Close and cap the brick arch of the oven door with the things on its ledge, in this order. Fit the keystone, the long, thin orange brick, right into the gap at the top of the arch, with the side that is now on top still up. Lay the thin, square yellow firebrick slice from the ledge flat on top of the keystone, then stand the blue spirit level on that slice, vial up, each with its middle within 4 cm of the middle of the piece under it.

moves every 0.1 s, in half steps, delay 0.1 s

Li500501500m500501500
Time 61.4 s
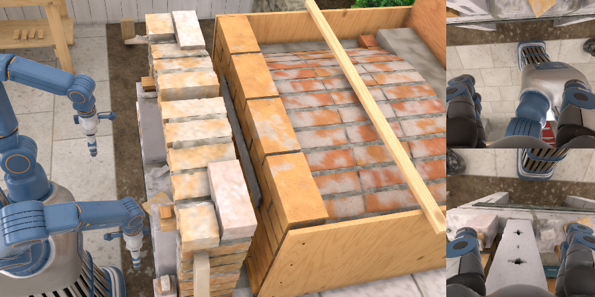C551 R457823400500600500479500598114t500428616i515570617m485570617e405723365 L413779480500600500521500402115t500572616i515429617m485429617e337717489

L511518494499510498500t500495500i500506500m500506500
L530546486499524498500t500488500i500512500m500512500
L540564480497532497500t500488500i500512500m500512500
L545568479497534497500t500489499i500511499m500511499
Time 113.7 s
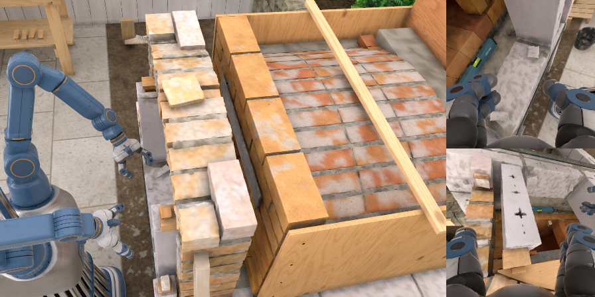C551 R452779389547581535463482591114t500428615i515571617m485571618e352731348 L450822476557569455426519435060t500542616i515460618m485459617e363731502

R500538500e500540500 L500538500e500540500
R500538500e500540500 L500540500e502540499
R499536498e500540500 L499538498e499540498
R499530498e497540500 L499530498e495538497
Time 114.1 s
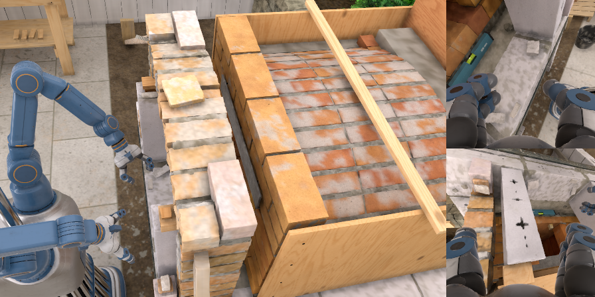C551 R452788389547581535463482591114t500428615i515571617m485571618e352739348 L450831476557569455426519435060t500542616i515460618m485459617e363740501

R500520500e498532501 L500518500e492528496
R498510501e500516500 L500508500e496514498
hold
hold
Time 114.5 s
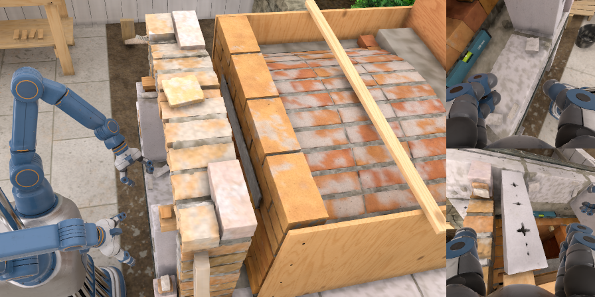C551 R452790389547581535463482591114t500428615i515571617m485571618e352744348 L450833476557569455426519435060t500542616i515460618m485459617e362744501

hold
hold
R500500500 L504502502i500499500
L539510510t500504500i500495500m500496500
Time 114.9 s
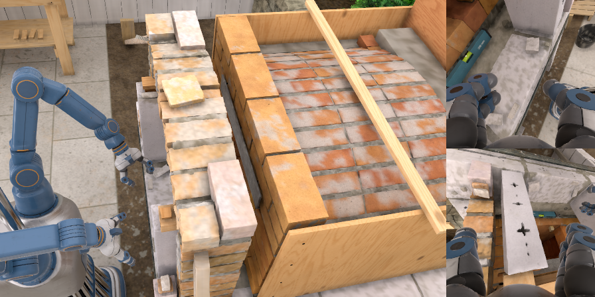C551 R452791389547581535463482591114t500428615i515571617m485571618e352744348 L451833476557569455426519435060t500542616i515460618m485459617e363744501

L576518520
L594524524i500496500
L596524525
L593522525500500500500
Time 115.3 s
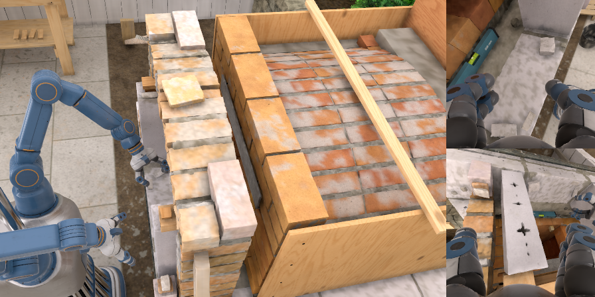C551 R452791389547581535463482591114t500428615i515571617m485571618e352744348 L470838481557569455426519436067t500546616i515456618m485456617e379751505

L591520523
L594520524
L596522525
L593522525
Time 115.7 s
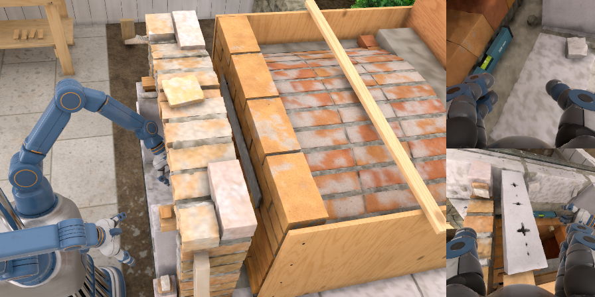C551 R452791389547581535463482591114t500428615i515571617m485571618e352744348 L490843487556569454425518436068t500546616i515456618m485456617e397761505

L593520525
L593520525
L594522524
L594522524
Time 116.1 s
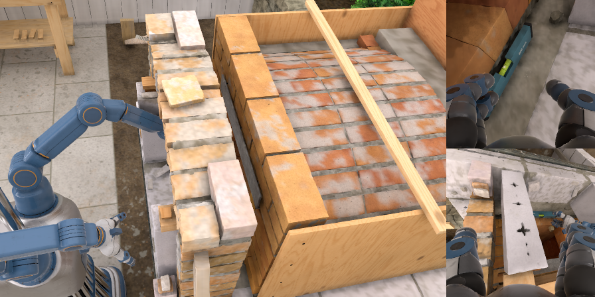C551 R452791389547581535463482591114t500428615i515571617m485571618e352744348 L514848492556569454425518436068t500546616i515456618m485456617e413776502

L589520523
L553512514
L517504504
hold
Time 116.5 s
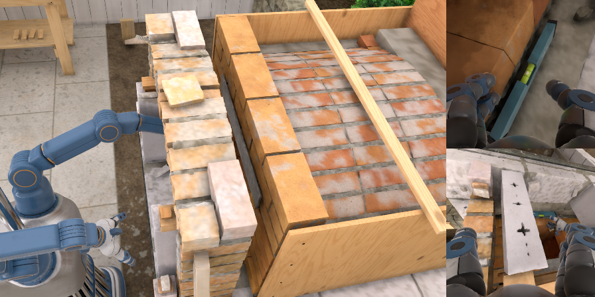C551 R451790389547581535463482591114t500428615i515571617m485571618e352744348 L523850495557569455426519436066t500546616i516458617m485458617e421790500

Li499497500m500497500
L506504501i499496500m500496500
L517516502499500498500
L531530503497500497500i499495500m501494500
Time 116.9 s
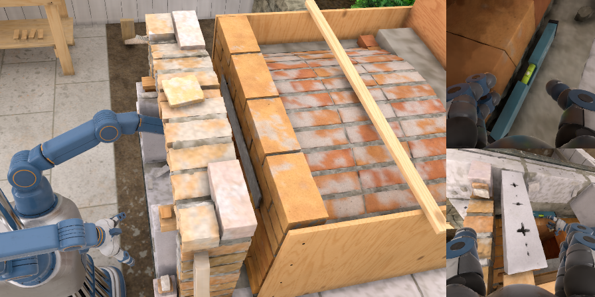C551 R451790389547581535463482591114t500428615i515571617m485571618e352744348 L523851495558568455427520435063t500546616i516460616m484461617e421790500

L538544505496500498500i499492501
L541556503i498489502m501487501
L539568497497504505500i497485503m500482502
L521514504500500503500t500496500i494485505m498481503
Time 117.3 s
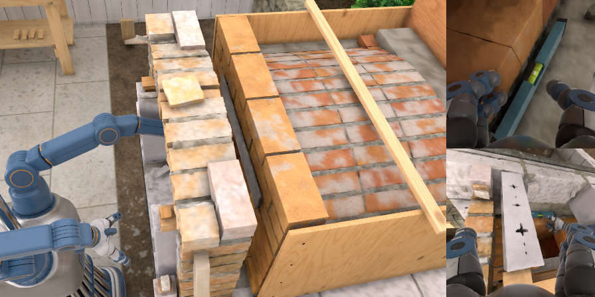C551 R448790389548580536462482591114t500428615i515571617m485571618e352744348 L525852497565564459431527433053t500546616i520468614m487474614e423795501

L517514499i493481505m497475503
Li493481504m498475502
L518520503i494478504m499472501
Li494477503m499471501
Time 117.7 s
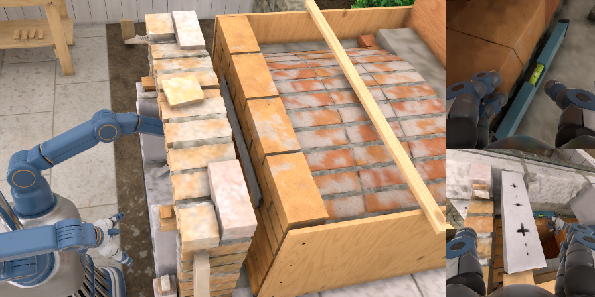C551 R450790389548580536463482591114t500428615i515571617m485571618e352744348 L525851496564565458430525433053t500542616i518466616m484469617e421792501

Li493476502m500470499
L521520506i493475502m500469499
L519518508i492474502m501468498
L519518508i492474501m501468497
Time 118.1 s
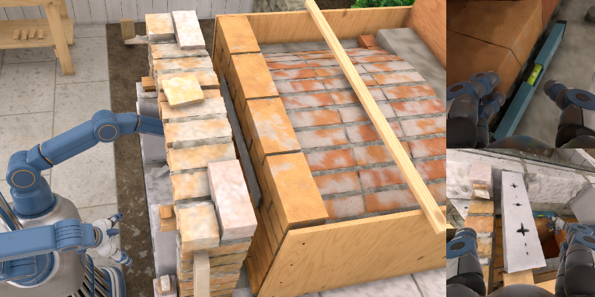C551 R450790389548580536463482591114t500428615i515571617m485571618e352744348 L524851496563565457430524433056t500542616i518464616m483465618e421791501

L518516509i491474501m502469496
L518516509i491474500m502469496
L519516510i490474500m503471496
L519514510
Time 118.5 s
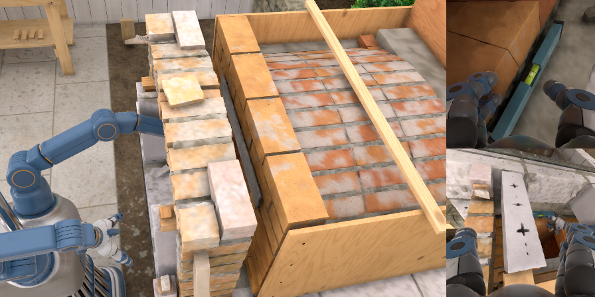C551 R450790389548580536463482591114t500428615i515571617m485571618e352744348 L523851495563565457430524433061t500542616i518460618m483457618e420790502

Lm504474496
L519514513i489476498m504476495
L516512513t500496500i494495501m503493499
L509512511t500491500i497508500m503507500
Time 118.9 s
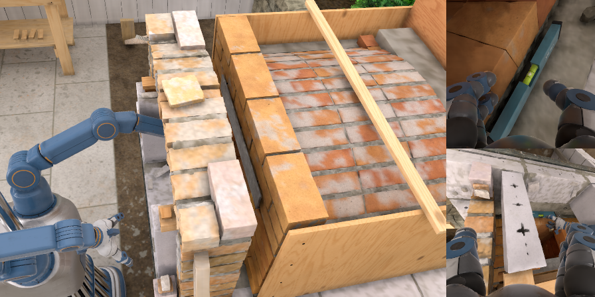C551 R450790389548581536463482591114t500428615i515571617m485571618e352744348 L523851495563565457430524433063t500542616i517458618m483455618e420789502

L502510512505502503500t500488500i498512499m502511500
L499510508515506506500t500488500i498513499m501511500
L500504500525508508500t500495500i499507499m500512500
L499504496530510509500t500495500i499506500m500511500
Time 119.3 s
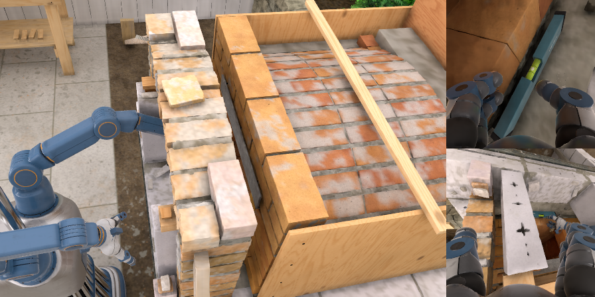C551 R452791390547581535463482591114t500428615i515571617m485571618e352744348 L523853497560571463427529438040t500530616i516470617m485466617e420787499

L502502499531510506500i499504500m500505500
L503502503532510505500t500499500i499501500m500503500
L503502503533508506500t500495499i500504499m500503499
L503500500533508506500t500499500i500501500m500501500
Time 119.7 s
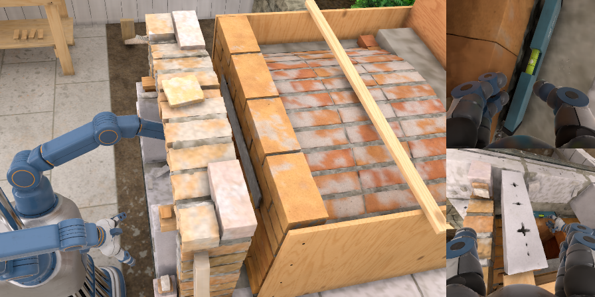C551 R452791389547581535463482591114t500428615i515571617m485571618e352744348 L524853497554582479421540454032t500527616i515474617m485472617e422785491

L503502500532508505500t500496499i500503499m500504499
L504504502532510505500t500501500i500500501m500501500
L503504503532510505500
L504502502532508505500i500498501
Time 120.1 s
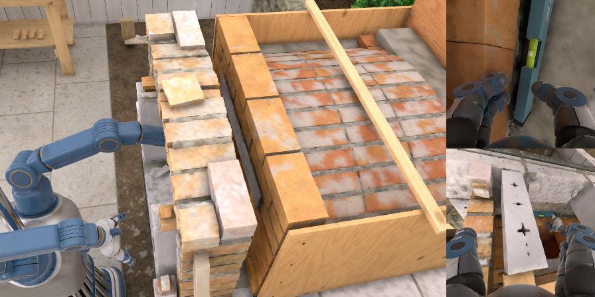C551 R452791389547581535463482591114t500428615i515571617m485571618e352744348 L524854497551586494417546469029t500527615i515476617m485474617e425785483

L506504501529508504500
L507508499524506504500
L508516501518504503500i501497501m501498501
L511526501513504503500
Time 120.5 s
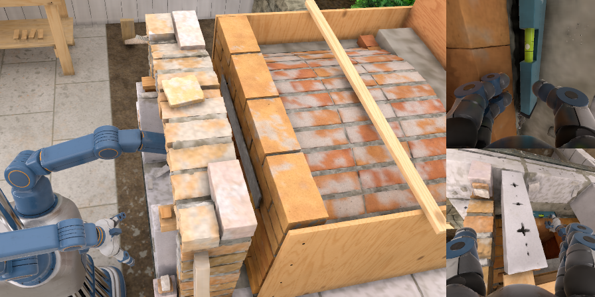C551 R451790389547581535463482591114t500428615i515571617m485571618e352744348 L525856497548587509415549482028t500527616i515476617m484477616e426786476

L514534501i501495501m501496502
L515536503i501495501m501495502
L518540503i501494501m501493502
L519542505i501493502
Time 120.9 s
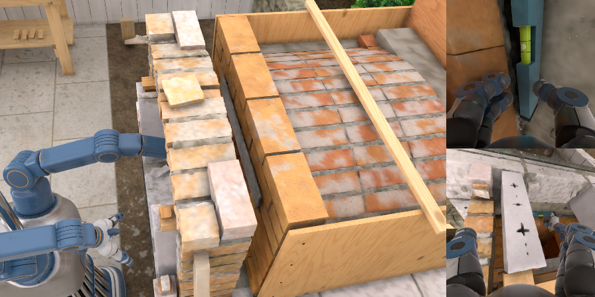C551 R450790389548580536463482591114t500428615i515571617m485571618e352744348 L525860497551586511416552484028t500528616i515477617m485477617e427788476

L521544506i501493502m502492502
L524532507i501492502m501492502
L522536505m501491502
Li500491502
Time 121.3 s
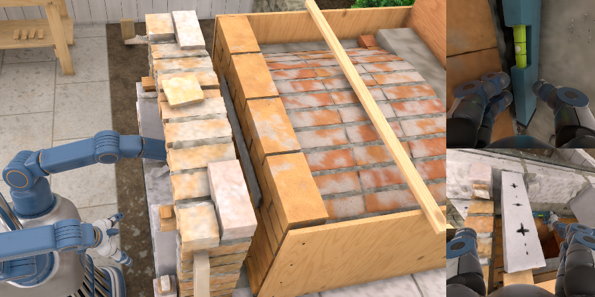C551 R450790389548580535463482591114t500428615i515571617m485571618e352744348 L525862497552585511417553484028t500528616i516477617m485477617e428790476

Lm500490502
Li500490502m500489502
hold
L522524508498500510500i500489502m500488502
L522522508500500503500m500488502
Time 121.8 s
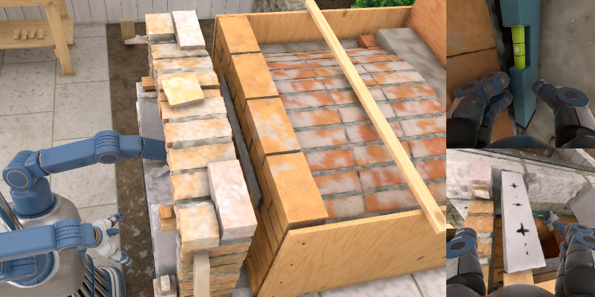C551 R450790389548580536463482591114t500428615i515571617m485571618e352744348 L525863497552585511417553484028t500528616i516476616m485477617e428790476

L521520506500500497500i499489503m500487503
L519516508499500493500i499488503
L516514507501500492500m499486503
L516516507i499487503m499486503
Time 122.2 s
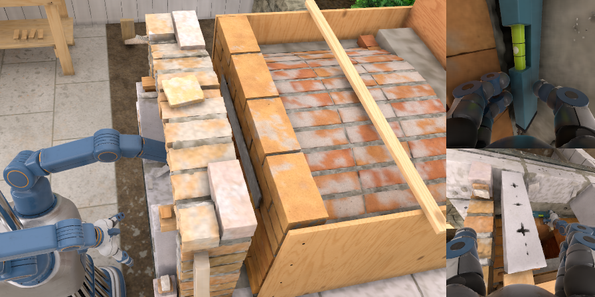C551 R451790389547581535463482591114t500428615i515571617m485571618e352744348 L525864497560579513423562486029t500528616i516475617m486476616e426786476

L519516508m499486503
L519516508i499488503m499486503
hold
hold
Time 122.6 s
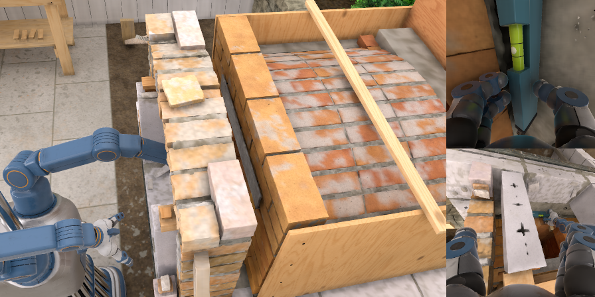C551 R450790389548581535463482591114t500428615i515571617m485571618e352744348 L525865497561578513423563486031t500528616i516473617m485474617e426786476

hold
Lt500497500i499499501m499497502
Lt500496500i500504500m500507501
Li500504500
Lt500496500i500504500m500501500
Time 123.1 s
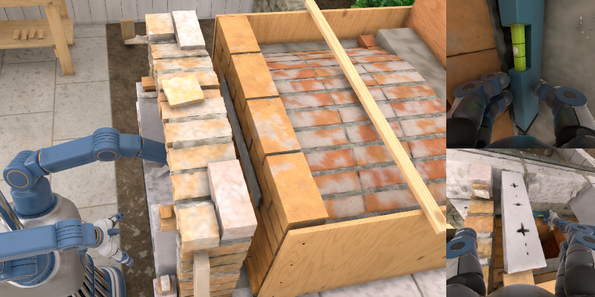C551 R451790389547581535463482591114t500428615i515571617m485571618e352744348 L526864497562578513423563486023t500525616i516480616m485480617e426786476

Lt500499500i500498501m500499500
Lt500496498i500499500m500500499
hold
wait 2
L511516507
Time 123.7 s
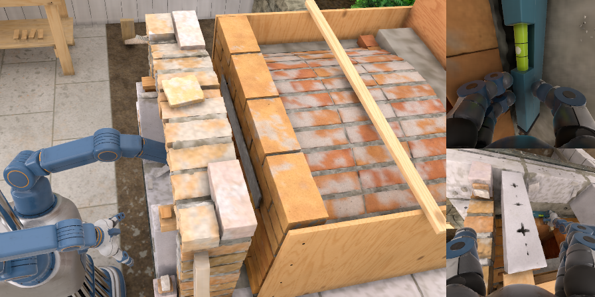C551 R451790389547581535463482591114t500428615i515571617m485571618e352744348 L526864497561578513423562486021t500525616i516481616m485482616e427787476

L509512505
L509510505
L509506505
L509504505
L509500505
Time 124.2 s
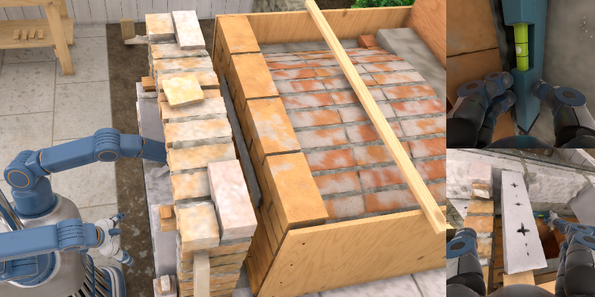C551 R451790389547581535463482591114t500428615i515571617m485571618e352744348 L526864498560579512422561486021t500525615i516482615m486482615e427786476

hold
hold
hold
L507498505
L505496503
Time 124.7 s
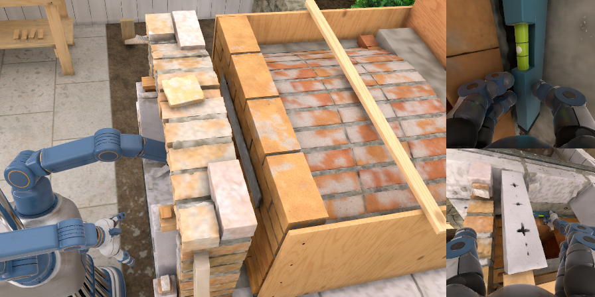C551 R451790389547581535463482591114t500428615i515571617m485571618e352744348 L526863498559580512422560486020t500525615i516482615m486483615e427786476

L503492503
L503490503
hold
hold
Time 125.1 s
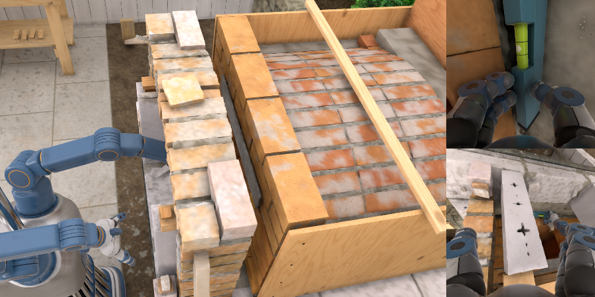C551 R452791389547581535463482591114t500428615i515571617m485571618e352744348 L526863498559580512421560486017t500522614i516482615m486483615e426786476

Lt500499500
hold
hold
Lt500499500i499498501m499499501
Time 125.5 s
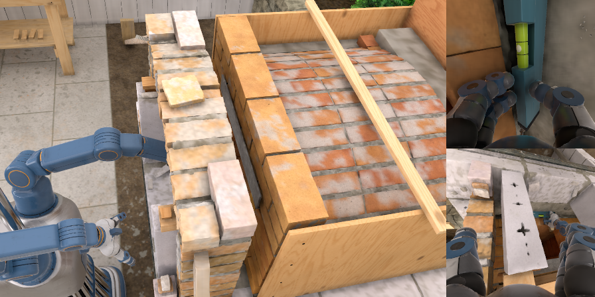C551 R452791389547581535463482591114t500428615i515571617m485571618e352744348 L526862498559580512421560486017t500522614i516482615m486483615e426786476

hold
hold
Lt500499500
hold
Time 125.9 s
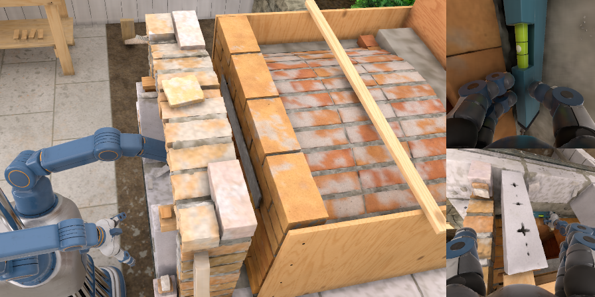C551 R452791389547581535463482591114t500428615i515571617m485571618e352744348 L526862498559580512421560486016t500521615i516483615m485484615e426786476

Lt500499500
Lm500499501
hold
Lt500499500i500498502
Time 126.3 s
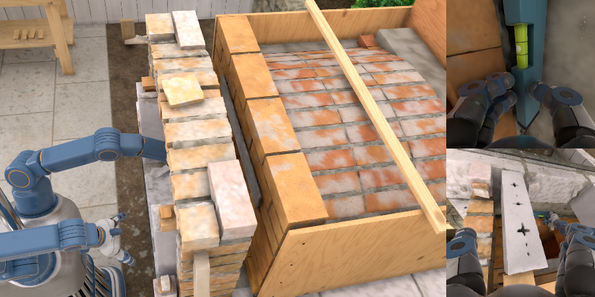C551 R452791389547581535463482591114t500428615i515571617m485571618e352744348 L526862498559580512421560486015t500521615i516483615m485484616e426786476

Li500499501
Lm499500500
Lt500498500
hold
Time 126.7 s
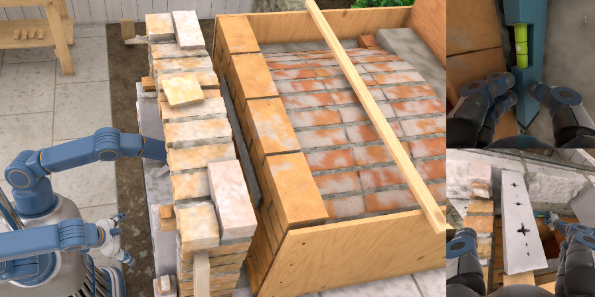C551 R452791389547581535463482591114t500428615i515571617m485571618e352744348 L526862498559580512421560486014t500520615i516484615m485484616e426786476

hold
Li499499501m500500501
L498498501
L492496499
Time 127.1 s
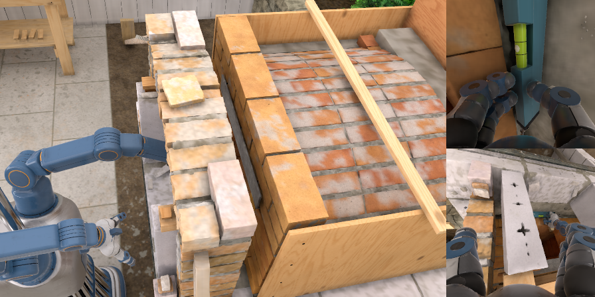C551 R452791389547581535463482591114t500428615i515571617m485571618e352744348 L526862498559580512422560486013t500519615i515483616m485484616e426785476

L486496499t500499499i500500501m500501500
L489498499
Lt500498500i500501500
Lt500498499m500502499
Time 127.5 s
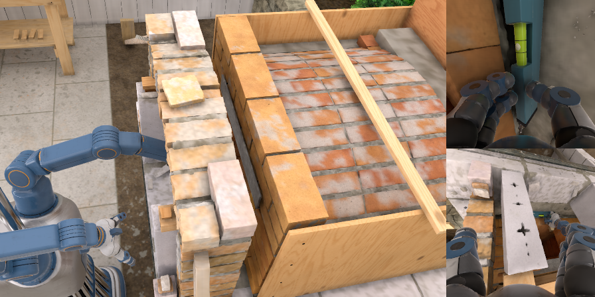C551 R452791389547581535463482591114t500428615i515571617m485571618e352744348 L524862498559580512422560485011t500518614i515483616m485485616e425783476

Lt500504502i500497501m500495501
L499500498500500497500t500510501i500491501m500489501
L499500496501500494500i500490501
L501502494501500492500t500508501m500491501
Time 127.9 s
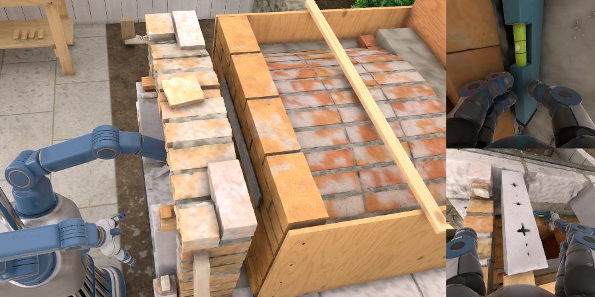C551 R452791389547581535463482591114t500428615i515571617m485571618e352744348 L525862497561578512423563485026t500525615i515477617m485477617e425783476

L502504493502500490500
L503502495501500492500
L501502494501500492500
L500504497
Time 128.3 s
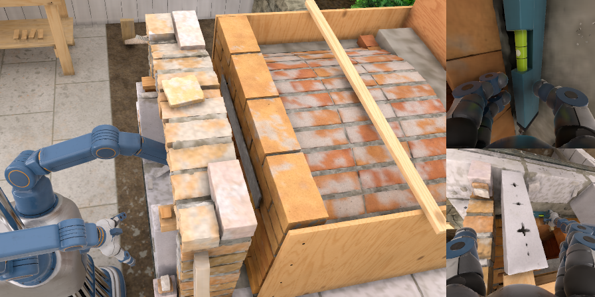C551 R452791389547581535463482591114t500428615i515571617m485571618e352744348 L525863496566574513427567486032t500528616i515474617m485474617e424782475

L502506499500500497500
L501508502
L500508500
L500506500
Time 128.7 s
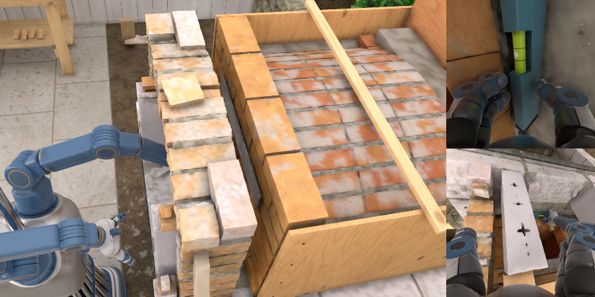C551 R452791389547581535463482591114t500428615i515571617m485571618e352744348 L525864496567573513428568486032t500528616i515473617m485474617e425783475

hold
L496500498
L490498498m500499500
L487494497
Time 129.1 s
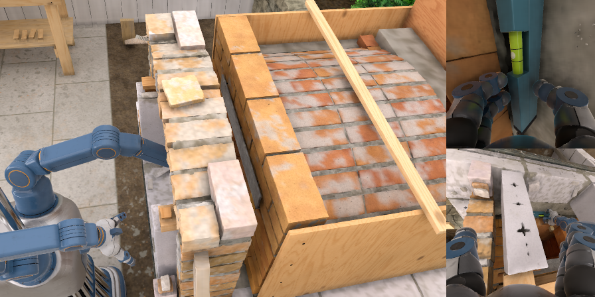C551 R452791389547581535463482591114t500428615i515571617m485571618e352744348 L524865496567573513428568486032t500528616i515473617m485474617e425782476

L486494496
L485496497
L485498497
L485498497
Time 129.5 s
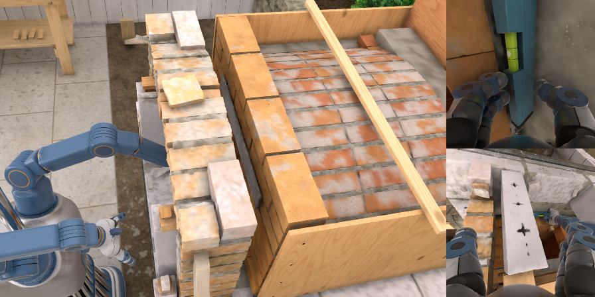C551 R452791389547581535463482591114t500428615i515571617m485571618e352744348 L521864495567573513428568486032t500528616i515473617m485473617e423779475

L483498498
L487498497
hold
hold
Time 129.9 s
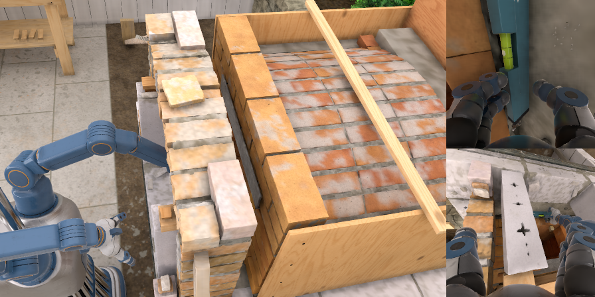C551 R452791389547581535463482591114t500428615i515571617m485571618e352744348 L519864494567573513428568486032t500528616i515473617m485473617e422777475

hold
hold
L498498501
hold
L498500501
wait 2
L513498503
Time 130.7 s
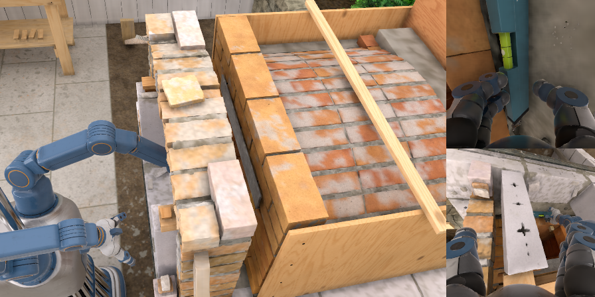C551 R452791389547581535463482591114t500428615i515571617m485571618e352744348 L519864495567573513428568486032t500528616i515473617m485473617e422777476

L525498505500502500500
L528500506
L525500505
L515502503
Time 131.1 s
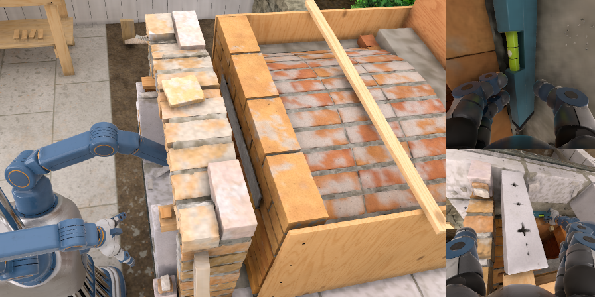C551 R452791389547581535463482591114t500428615i515571617m485571618e352744348 L524864496567574513428568487032t500528616i515473617m485473617e424782476

L506506501
L503508500
L503510500499500498500
hold
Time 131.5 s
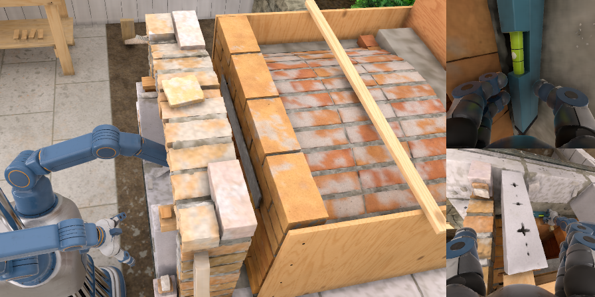C551 R452791389547581535463482591114t500428615i515571617m485571618e352744348 L525865496567573513428569486032t500528616i515473617m485474617e425783476

L500504500
L494502499
L489500499
L485498497
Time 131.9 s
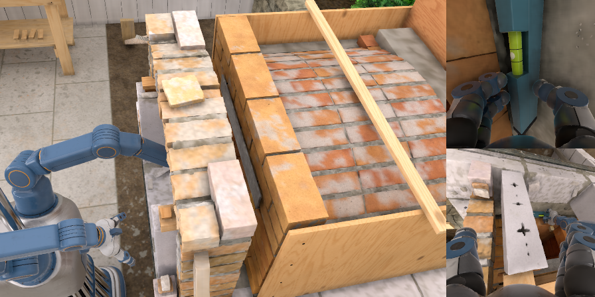C551 R452791389547581535463482591114t500428615i515571617m485571618e352744348 L525865496568573512429569486033t500528616i515473618m485472617e424782477

L483498496m499501500
L485496497i500502500
L485496497
L483498496m500502500
